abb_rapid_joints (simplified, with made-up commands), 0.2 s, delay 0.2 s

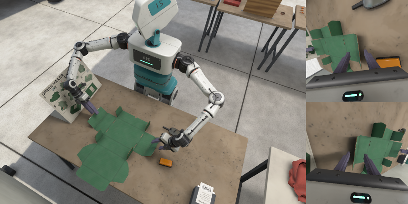R joints 72 58 -86 85 115 -65 17, 494 -235 74, 1 56 -83, 1 83 56, 56. L joints 86 60 -106 80 127 -63 6, 497 278 75, 0 -55 -83, 0 83 -55, 56. Torso joints 361. Base. Camera 981 451 1220, -55 -25 -80, -47 88 4
T_ROB_R: MoveAbsJ [72.2,58.1,-85.6,84.6,114.6,-65.3,16.8], v10, fine, tool0;
T_ROB_R: g_MoveTo 56.0;
T_ROB_L: MoveAbsJ [86.1,59.6,-105.8,79.7,126.9,-62.8,5.7], v10, fine, tool0;
T_ROB_L: g_MoveTo 56.3;
Set_torso [361.4];
Set_base [0.0,0.0,0.0];

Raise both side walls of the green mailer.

T_ROB_R: MoveAbsJ [70.6,55.7,-87.1,84.5,112.6,-62.0,18.1], v50, fine, tool0;
T_ROB_R: g_MoveTo 16.0;
T_ROB_L: MoveAbsJ [83.7,57.5,-106.4,80.2,125.9,-59.0,6.6], v50, fine, tool0;
T_ROB_L: g_MoveTo 0.4;
Set_base [0.1,0.0,0.0];
